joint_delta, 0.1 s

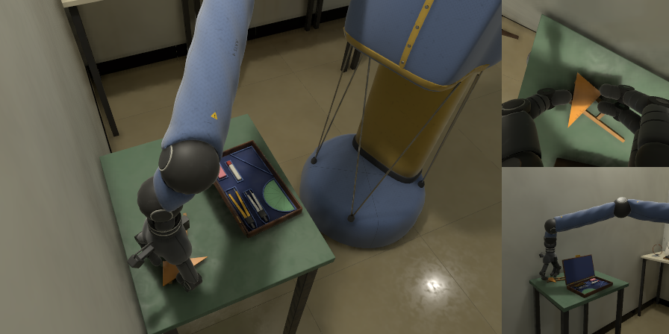R joints 101 -8 -129 46 -66 32 -126, 1004 88 17, 5 -3 -100, 7 -100 3, 42, tips 0 -33 159, 15 31 160, -15 31 160. Torso joints 574. Camera 1141 470 844, -43 -45 -78, -75 66 2

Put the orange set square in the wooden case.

R498501500501502497502499t500500500i500500500m500500500
